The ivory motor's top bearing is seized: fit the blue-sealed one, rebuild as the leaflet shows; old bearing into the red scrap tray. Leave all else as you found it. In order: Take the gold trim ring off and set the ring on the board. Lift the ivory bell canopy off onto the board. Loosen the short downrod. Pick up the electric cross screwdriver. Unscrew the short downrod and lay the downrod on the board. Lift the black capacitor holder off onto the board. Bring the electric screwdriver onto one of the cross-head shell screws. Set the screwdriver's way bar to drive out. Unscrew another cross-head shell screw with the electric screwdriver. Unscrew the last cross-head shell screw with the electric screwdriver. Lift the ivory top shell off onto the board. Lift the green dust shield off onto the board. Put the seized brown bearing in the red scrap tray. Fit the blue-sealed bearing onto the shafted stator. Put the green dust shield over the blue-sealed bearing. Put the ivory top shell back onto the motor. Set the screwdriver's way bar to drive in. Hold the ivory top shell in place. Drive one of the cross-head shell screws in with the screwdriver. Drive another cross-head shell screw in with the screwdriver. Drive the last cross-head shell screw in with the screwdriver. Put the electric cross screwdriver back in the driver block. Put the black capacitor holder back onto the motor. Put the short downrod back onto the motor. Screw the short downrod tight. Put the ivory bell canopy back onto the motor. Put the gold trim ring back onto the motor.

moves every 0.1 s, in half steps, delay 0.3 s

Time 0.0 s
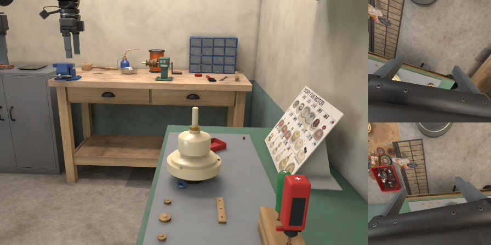C518 R381531446500600500491500600110e328465407 L397535546500600500491500600110e333478549

hold
B502500505
B506500517
R501500502 L501500502 B512500535
L503502505 B517501551
R504502509 L503504510 B522501563
B525502570
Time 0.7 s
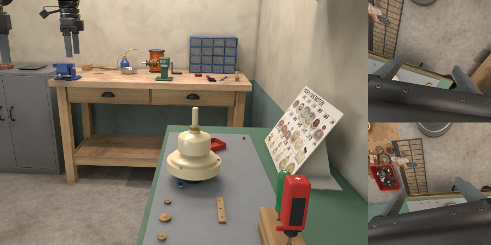C518 R383530449500600500488500599110e330465408 L396535549500600500488500599110e333478551

B525502571
B523502568
R497498499 B520501557
B517501546
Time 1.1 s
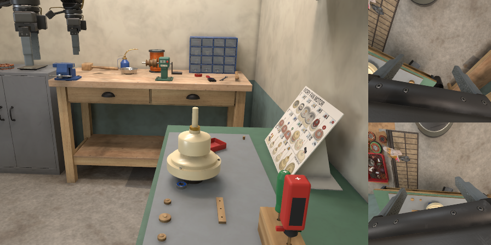C518 R396531475500600500470500595110e349465423 L390535576500600500470500595110e328478564

R498498496 B511500529
L500498496
R498498492 L501498493
B501500498
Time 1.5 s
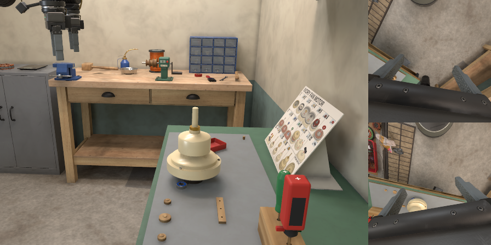C518 R403531500500600500455500589110e367465443 L381535598500600500455500589110e320478578

B503500497
B505500495
B506500494
R503502501 B507500493
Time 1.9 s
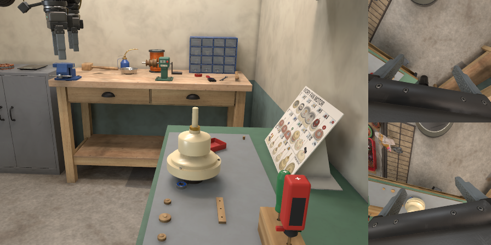C518 R403530499500600500455500589110e368465443 L381535597500600500455500589110e320478578

B508500493
B509500492
B510500491
B510500490
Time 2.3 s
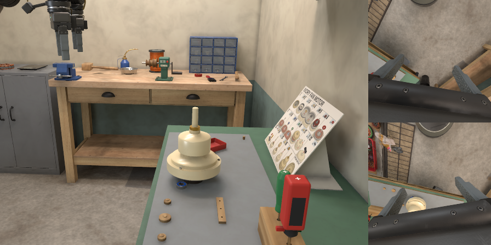C518 R406531498500600500456500590110e369465443 L385535597500600500456500590110e324478578

B511500490
B511500490
L499498498 B511500490
B511500490
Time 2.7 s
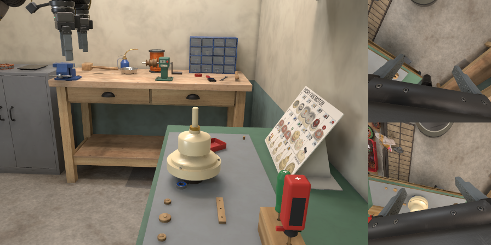C518 R410531497500600500459500591110e372465442 L392535596500600500459500591110e330478579

B511500490
B510500491
B510500492
B509500492
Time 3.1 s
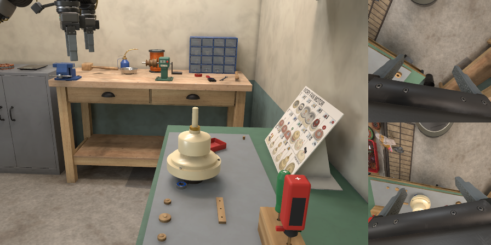C518 R415531495500600500461500592110e375465441 L400535594500600500462500592110e338478579

B508500493
B506500494
B506500495
B504500496
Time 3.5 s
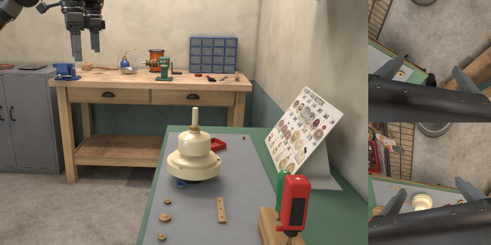C518 R418531493500600500464500593110e378465441 L406535593500600500464500593110e344478579

B503500498
hold
hold
hold
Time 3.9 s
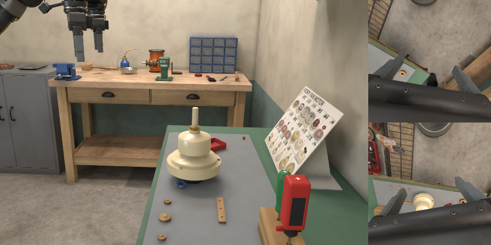C518 R420531492500600500465500594110e379465440 L409535593500600500465500594110e346478579

hold
hold
hold
hold
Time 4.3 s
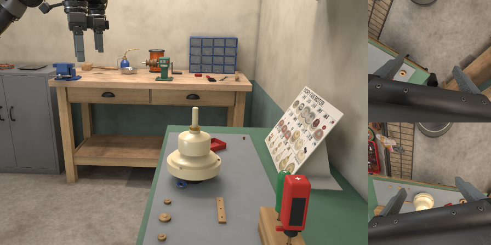C518 R420531492500600500465500594110e379465440 L409535593500600500465500594110e346478579

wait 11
B500500502
B500500512
B500500528
L497500504 B500500540
R496498506 B500500540
B500500526
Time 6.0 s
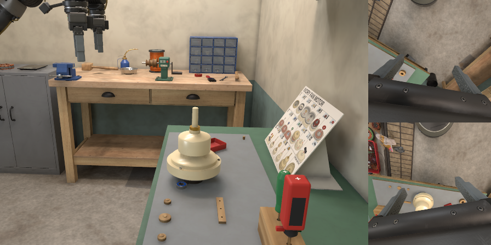C518 R420531493500600500464500593110e380465441 L408535594500600500464500593110e346478580

R500500500 B503500506
R504502491 L504498491 B511500487
R506502490 B522499473
R509504496 B534499461
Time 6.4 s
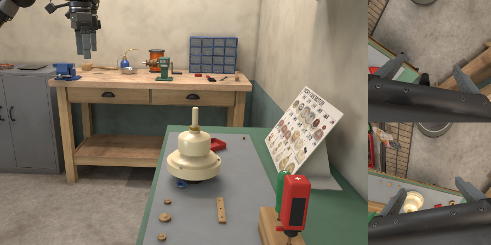C518 R418530508500600500454500589110e384465451 L396535606500600500455500589110e336478585

L511506504 B543498452
B553497443
L505502497 B560496434
R504500494 B565496429
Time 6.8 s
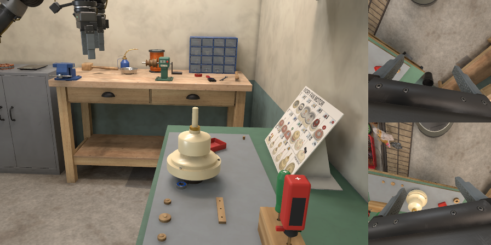C518 R426530501501600500460500592110e389465448 L410534601501600500460500592110e349478585

B569495425
B571495423
R499500498 B570495423
B566495428
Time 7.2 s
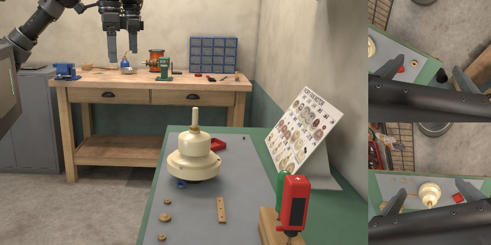C518 R448531486500600500478500597110e401465440 L451535587500600500478500597110e388478581

B562496433
B557496439
B548497448
B539498458
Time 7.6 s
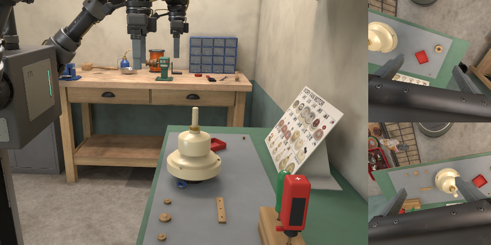C518 R473531459500600500502500600110e417465424 L500535556500600500502500600110e442478564

R496498504 L494496505 B530499470
B518499481
B509499493
R494496505 L494498505 B512499505
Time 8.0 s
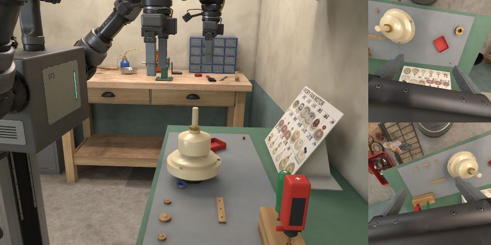C518 R483531441500600500515500599110e422465416 L523535534500600500515500599110e462478553

R496496504 B527500515
B542500524
L518510500 B550501530
B550501531
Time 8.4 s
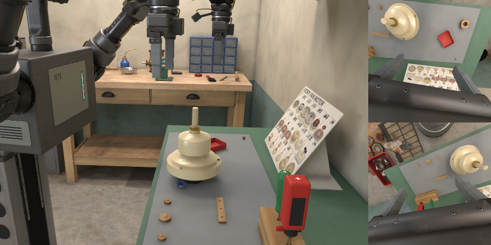C518 R487531438500600500518500598110e426465414 L529535529500600500518500598110e469478550

R501500502 B543501527
B527500517
R480492501 L482490500
hold
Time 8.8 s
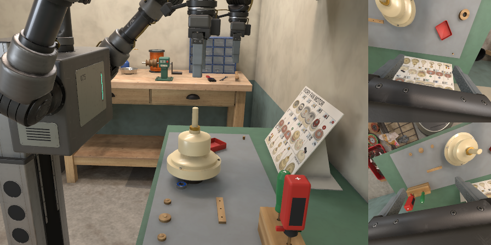C518 R515532443499600500510500599110e455465416 L549536538499600500510500599110e487478555

hold
hold
hold
L509506500
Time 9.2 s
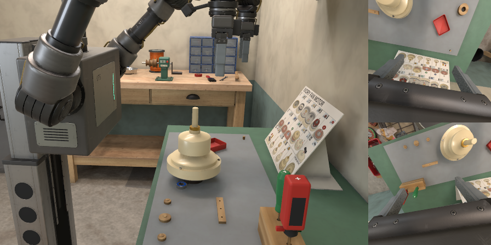C518 R519531446500600500508500600110e460465417 L551535542500600500508500600110e489478556

hold
hold
hold
hold
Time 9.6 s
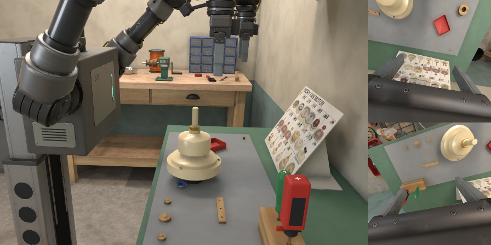C518 R519531446500600500508500600110e460465416 L552536541500600500508500600110e489478556

hold
R503494501e500494500 L503494501e500494500
R498478501e500480500 L498478501e500480500
R496460500e498464501 L497460499e499464498
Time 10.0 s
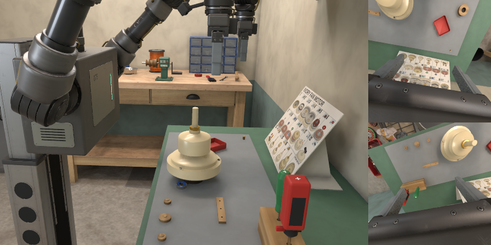C518 R518531446500600500508500600110e459465416 L551535541500600500508500600110e489478556

R497448499e498454505 L497448499e500456491
R500444500e496450509 L500444500e498454492
R500450500e498452505 L502450499e499454498
R501452502e499452503 L500452500e500452500
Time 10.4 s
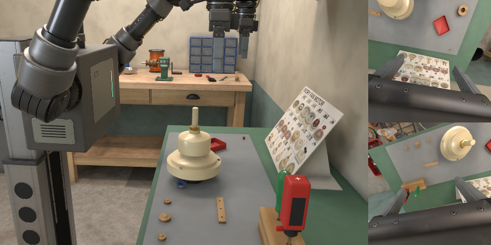C518 R518527446500600500508500600110e459462416 L551531541500600500508500600110e489474555

R500452500e500454500 L500452500e500452500
R500454500e502454499 L500452500e500454500
R500464500e504458491 L500462500e502454508
R500480500e504472491 L500480500e502468513
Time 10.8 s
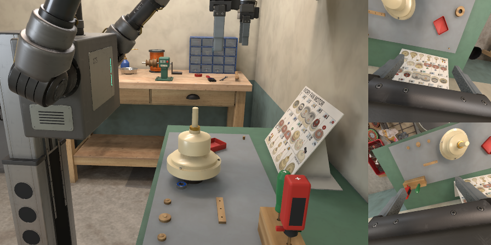C518 R518516446500600500508500600110e459451418 L551520541500600500508500600110e489464554

hold
hold
hold
hold
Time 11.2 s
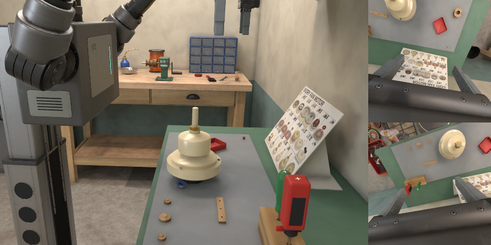C518 R518508446500600500508500600110e459443416 L551512541500600500508500600110e489455556

R497498499500492500500 L497498499
R498498501500454500500 L493504495500504500500
R500500500500412500500 L487512488500510500493
R500500500500390500500e489494505 L478526475500518500500e489488537
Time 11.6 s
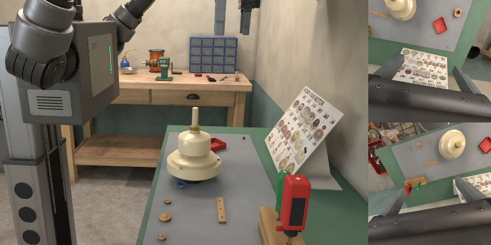C518 R519508446500600500508500600110e459443416 L551513541500600500508500600110e489455556

R498498501500384500500e496498502 L468536463500526500489e484486544
R498498501500384500500e502500499 L458544452500532500500e490492543
R500500500500382500500 L453548447500536500494e499502538
R502500499500384500500e500500500 L454552445498538501500e505508529
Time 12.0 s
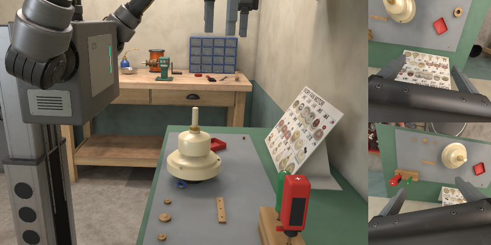C518 R519508446500600500458500591110e458442417 L549516538500600500515500599103e489454560

R500500500500384500500e504504496 L455552446498538501494
R500500500500384500500e504504494 L455552446498536501500
R499500498500384500500e500500500 L453552447500536500493
R500500500500382500500e498500501 L452554446500538500500
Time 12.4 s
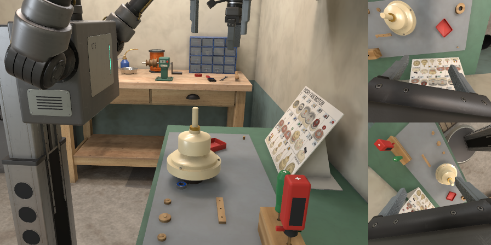C518 R518508446500600500405500531110e457441418 L540525528500600501539499592090e488454567

R500498500500382500500 L452552446498538501494
R500500500500384500500e498500501 L453552447498536501500
R500500500500382500500e501502497 L453552447498536501494
R500500500500384500500e504504494 L453552447500538500500
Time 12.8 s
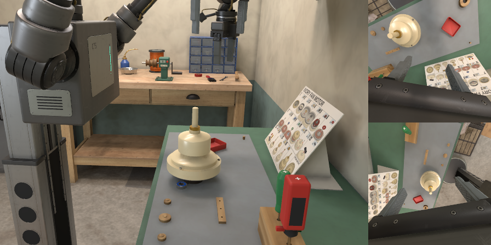C518 R518508446500600500413500450110e458442417 L531537517500600501561499579077e491456567

R499500498500382500500 L452552444500538500493
R499500498502384499500e499500498 L452552446500536500500
R498498501500382500500e501502497 L452552446498536501495
R501498502500384500500e504504496 L457550450498534501500
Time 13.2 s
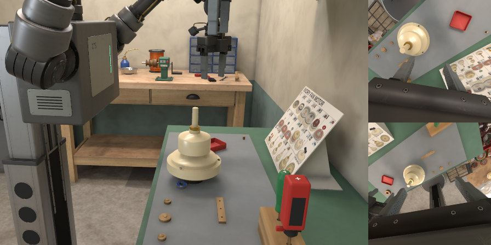C518 R518508446500600500478500402110e458442418 L521547506500600500580500560065e494460562

R501500502500390500500e502500499 L462544456500532500500
R500500500500428500500 L473532469500524500500
L481518480500514500500
R498500501500496500500 L491508491
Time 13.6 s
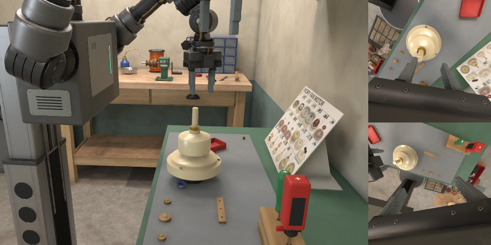C518 R518508446500600500565500424110e458442417 L511559494500600500594500535053e498465550

hold
L501500502498500501500
hold
hold
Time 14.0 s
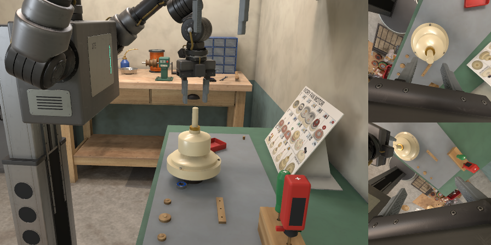C518 R518508446500600500580500440110e457441418 L508563490500600501596500527053e498466547

L499512498
L501526497
L502550499
L504568500e522538482
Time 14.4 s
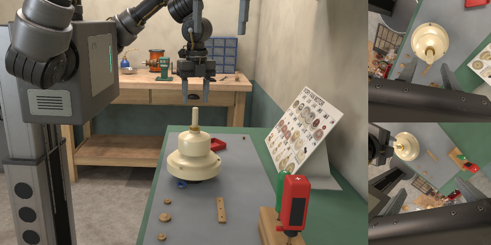C518 R519508446500600500580500440110e457442417 L508563491500600500596500527053e498466548

L502576499
L502570499
L499552498
L500532500
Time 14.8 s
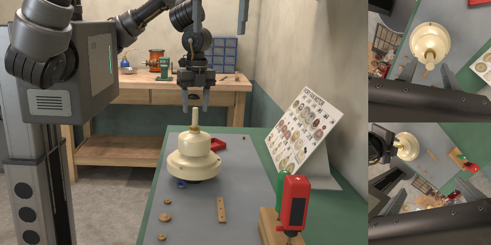C518 R518508446500600500580500440110e457442417 L508572490500600500596500527053e502472545

L498516501
hold
hold
L500498500
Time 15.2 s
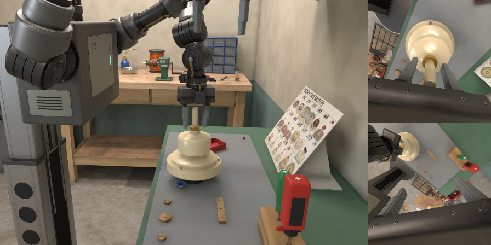C518 R518508446500600500580500440110e457442418 L508584490500600500596500527053e506480543

L500498500500500500470
hold
hold
hold
hold
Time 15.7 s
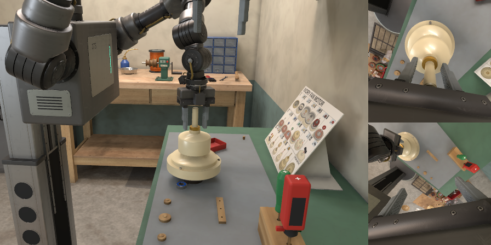C518 R518508446500600500580500440110e457442418 L508584490500600500596500527053e506480543

hold
L500494500
L500482500
L500462500
L500438500
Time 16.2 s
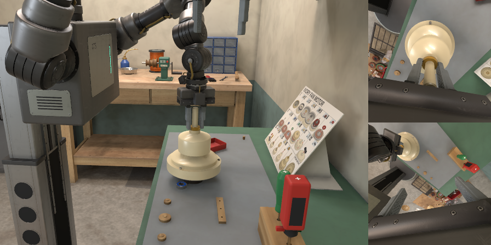C518 R518508446500600500580500440110e457442418 L508584490500600500596500527032e506480543

L500424500e469446513
L500418500
L503426505500502500500
L508440512500508500500
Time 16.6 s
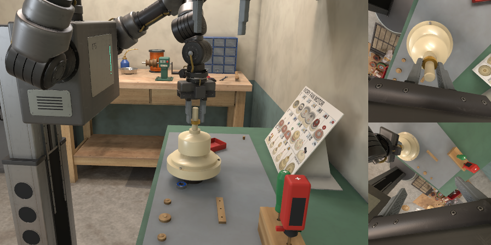C518 R519508446500600500580500440110e457442418 L508577490500600500596500527032e504475545

L521470523500516500500
L532504537500522500500
L541532551500530500500
L547546557502534499500
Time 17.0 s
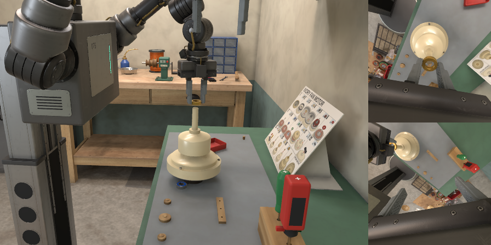C518 R518508446500600500580500440110e457442417 L509562491500600500597500524032e498465549

L548550561502536499500e520522530
L550552560500536500500e518524531
L550552560500536500500e522530536
L548552561500536500500e531546543
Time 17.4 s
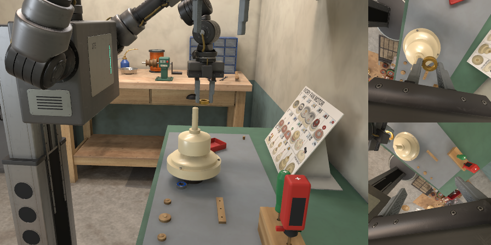C518 R518508446500600500580500440110e457442417 L517566500500600500600500505032e501468555

L551552562499538498500e535556552
L551554562499538498500e533562553
L550552560501538497500e528562551
L548552561502538499500e525566550
